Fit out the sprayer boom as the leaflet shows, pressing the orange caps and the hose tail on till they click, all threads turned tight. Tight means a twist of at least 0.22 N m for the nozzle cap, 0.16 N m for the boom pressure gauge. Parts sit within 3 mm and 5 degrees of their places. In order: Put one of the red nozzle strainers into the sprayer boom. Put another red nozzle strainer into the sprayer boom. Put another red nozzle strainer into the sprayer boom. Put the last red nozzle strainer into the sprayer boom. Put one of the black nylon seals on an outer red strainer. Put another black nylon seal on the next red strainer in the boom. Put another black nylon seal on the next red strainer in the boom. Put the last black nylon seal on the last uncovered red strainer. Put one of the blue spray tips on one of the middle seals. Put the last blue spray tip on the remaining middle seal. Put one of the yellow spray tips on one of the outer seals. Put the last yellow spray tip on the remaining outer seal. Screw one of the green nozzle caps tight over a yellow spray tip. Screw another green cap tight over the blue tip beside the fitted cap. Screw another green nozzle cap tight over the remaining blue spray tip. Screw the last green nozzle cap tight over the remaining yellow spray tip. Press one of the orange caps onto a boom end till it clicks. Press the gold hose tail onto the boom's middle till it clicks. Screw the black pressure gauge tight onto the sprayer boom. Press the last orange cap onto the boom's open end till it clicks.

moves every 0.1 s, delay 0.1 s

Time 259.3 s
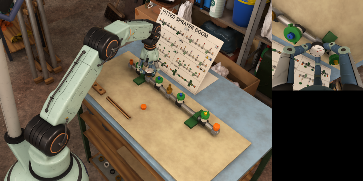C545 R517752536501600500435500576037t500472646i523513646m478513646e469661469

R501500500500553500500
R501500500500553500500
R501500500500554500500m513490493
R500500499500554500500
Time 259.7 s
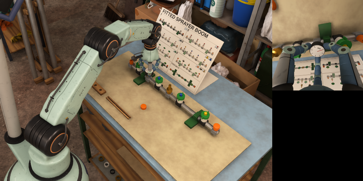C545 R517752536501600500509500600037t500472646i523513646m478513646e469662469

R500500499500553500500
R500500499500553500500
R500500499500553500500
R500500499500553500500
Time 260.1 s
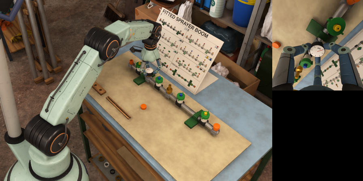C545 R517752536501600500578499563037t500473646i523513646m478513646e469662469

R500500499500553500500
R500500499500553500500
R500500499500554499500
R499500499500553499500
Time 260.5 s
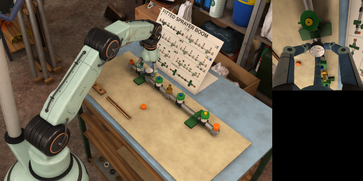C545 R518752536500600500599500488037t500472646i523513646m478513646e470662469

R499500500500553500500
R500500500500553500500
R499500500500554500500
R499500500500554500500
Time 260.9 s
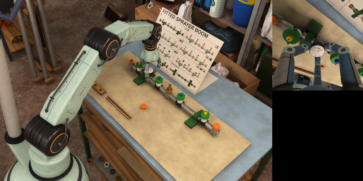C545 R517752536501600500560500420037t500472646i523513646m478513646e469661469

R499500500500553500500m513489494
R499500500500551500500
R499500500500543500500
R500500500500531500500
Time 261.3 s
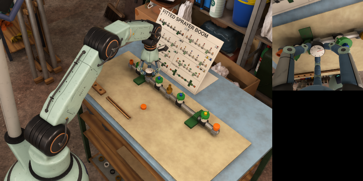C545 R517752536501600501487501401037t500472646i523513646m478513646e469661469

R500500500500517500500
hold
hold
Rt500510497i488493495m510492496
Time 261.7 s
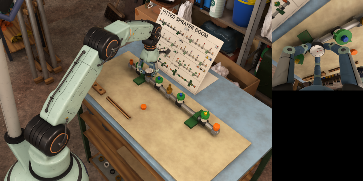C545 R517752536501600501466501406037t500472646i523513646m477513646e469661469

R500500500499498500500t500503499i496498499m504497499
R500500500499496500500t500499500i501500500m499500500
R500500500500494500500t500497500i503501500m498502500
R500500500500485500500t500495500i504502500m496503500
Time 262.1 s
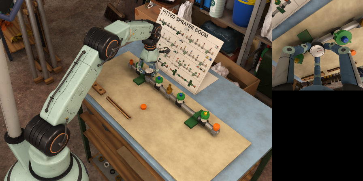C545 R517752536501600500470500405040t500471646i524514647m476513646e469661469

R500500500500475500500t500495500i506503500m495504500
R500500500500463500500t500497500
R500500500500453500500
R501500500500448500500
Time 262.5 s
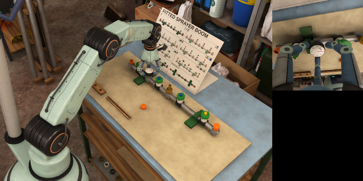C545 R517752536501600500514500401052t500466646i529517647m471517646e469661469

R501500500500448500500
R501500500500448500500
R500500500500447500500
R500500500500447500500
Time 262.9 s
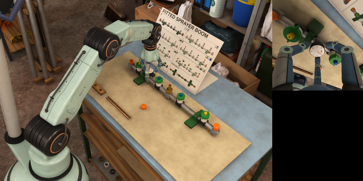C545 R517752536501600500574499432053t500466646i530517647m471517646e469661469

R500500501500448500500
R501500501500448501500
R500500501500448501500
R500500500500448500500
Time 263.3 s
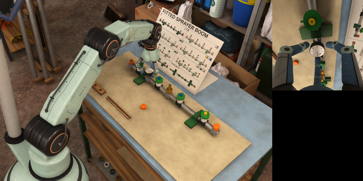C545 R518752536501600500599499515053t500466646i530517647m471517646e469662469

R500500500500447500500
R500500500500448500500
R500500501500448500500
R499500501500448500500
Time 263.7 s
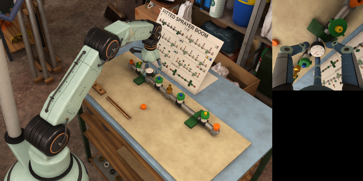C545 R518752536501600501559499581053t500466646i530517647m471517646e469662469

R499500500500448500500
R500500500500447500500
R500500500500448500500
R499501500500447500500
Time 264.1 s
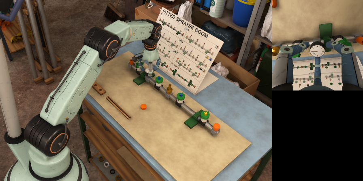C545 R517752536501600501484500599053t500466646i530517647m471517646e469662469

R499500500500448500500
R499500500500448500500
R500500500500448500500
R500500500500447500500
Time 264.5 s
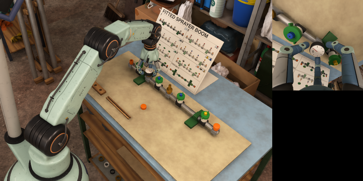C545 R517752536501600501419500558053t500466646i530517647m471517646e469662469

R500500500500449500500
R500500499500457500500
R500500499500467500500t500505500i495497500m504498500
R500500500500482500500
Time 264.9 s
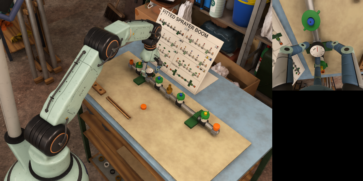C545 R517752536500600500400500493053t500466646i530517647m471517646e469662469

Rt500505500m504498500
Rt500505500i495497500m504497500
Rt500505500i495497500m504497500
Rt500499500i498499500m504498500
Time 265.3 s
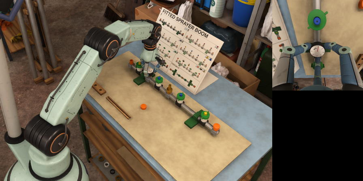C545 R517752536501600500402501483041t500472647i524514647m475514647e469662469

Rt500504499i494497498m505497499
Rt500513495i484491492m515492493
Rt500521491i475486486m523487487
hold
R499499500500501500500t500516494i481489491m518490492
R499499500500511500500t500515494
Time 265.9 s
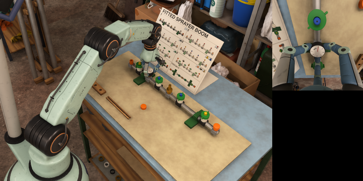C545 R517753536501600500401501483037t500473646i523513646m478513646e469662469

R500499500500524500500
R500499500500538500500
R500499500500548500500m517490491
R500499500500552500500t500517493i480488489m519489490
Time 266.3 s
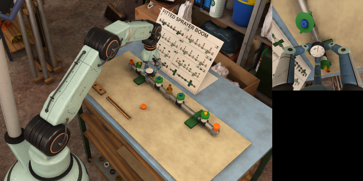C545 R517752536501600500403500526037t500473646i523513646m478513646e469662469

R500500500500554500500t500519492i477486488m521487489
R500499500500554500500t500521491i475485486m524486487
R500499500500554500500i473484485m525485486
R500499500500553500500
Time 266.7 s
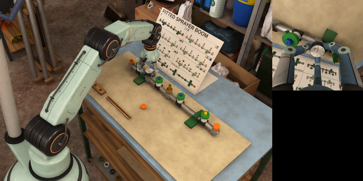C545 R517753536501600501452500588037t500473646i523513646m478513646e469662469

R500499500500553500500t500522490
R500499500500554500500
R500499500500554500500
R500499500500553500500
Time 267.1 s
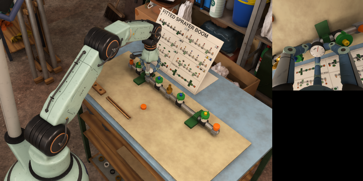C545 R517753536501600500530499595037t500473646i523513646m478513646e469662469

R500499500500553500500
R500499500500554500500
R500499499500554500500
R500499499500554500500
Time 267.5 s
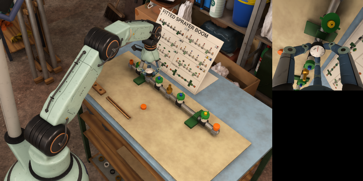C545 R517753536501600500590499544037t500473646i523513646m478513646e469662469

R500500500500553500500
R500499500500553500500
R500499499500554500500
R500500499500554500500
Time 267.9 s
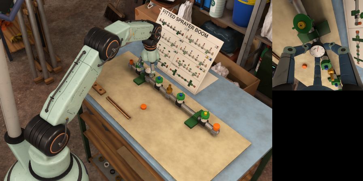C545 R517753536501600500594500466037t500473646i523513646m478513646e470662469

R500499500500554500500
R500499500500554500500
R499499500500552500500
R500499500500545500500t500519492i477486488m522487488
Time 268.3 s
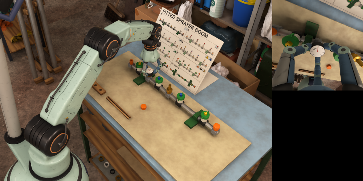C545 R517753536501600501541500409037t500473646i523512646m478513646e469661469

R500499500500536500500t500521491i474486486m522485487
R500500500500527500500t500522490i471487484m522483486
R500500500500519500500i470490484m520480486
R501499499500510500500
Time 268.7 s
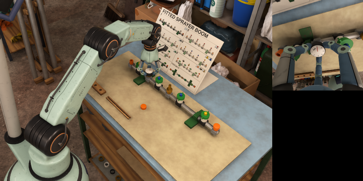C545 R517753536501600501493501400037t500473646i525509646m481516646e469661469

hold
Ri469493485m518477486
hold
Rt500516493i478491490m517485490
R500499500t500506498i491498497m505494497
R500499500499500500500t500499500i501501500m499500500
Rt500497500i502502500m497501500
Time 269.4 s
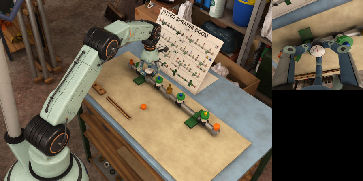C545 R517753536501600501488501401037t500473646i526508646m481517646e469661469

R500500499500500500500t500495500i504503500m496502500
R500500499t500494500i504506500m492501500
Rt500496500i502506500m493500500
R500499500m495499500
